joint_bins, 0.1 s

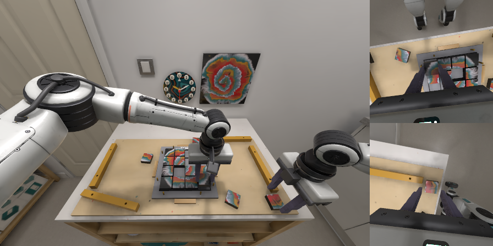R joints 66 78 -75 129 81 -87 -41, 334 -322 905, 0 0 -100, -100 -3 0, 62. L joints 100 -3 -108 86 103 -73 85, 399 -75 916, -1 0 -100, 0 100 0, 45. Torso joints 387. Base. Head 0 38. Camera 156 0 1369, 79 0 -61, 0 -100 0

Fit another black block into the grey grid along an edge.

125 128 126 127 124 132 128 124 126 127 127 127 126 129 128 74 128 128 128 128 128 128
